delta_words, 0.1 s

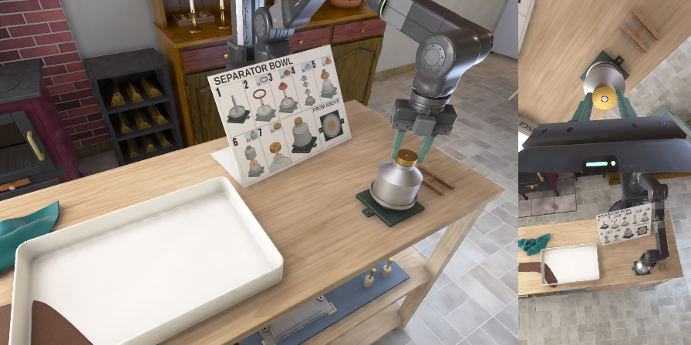R 331 417 559, 0 100 0, 96 0 -26, 43. Base. Camera 574, 0 64 77, 100 0 0

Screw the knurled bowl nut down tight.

R near 1 cw 27 close 8 B500500500
